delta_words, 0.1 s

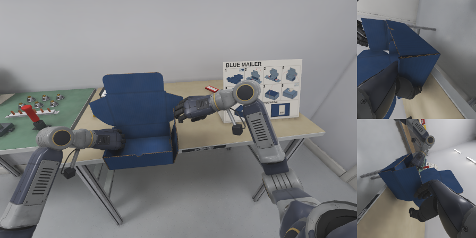R 36 362 450, -24 82 52, -97 -15 -20, 34, tips 16 24 124, 20 71 125, 5 75 124, -12 82 122, -28 84 109. L -266 478 429, -17 73 66, -99 -13 -11, 10, tips 14 -34 124, 21 -63 124, 4 -55 125, -13 -54 121, -28 -57 110. Base. Camera 1361, 0 62 78, 100 0 0

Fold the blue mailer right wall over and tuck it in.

R left 9 up 1 away 9 tipaway 2 tipleft 1 open 19t499488501i501511501m499506501l500500500 L down 5 away 1 tipaway 1 close 10t500492498i500501500m500504499r500500500l500500500 B500500500
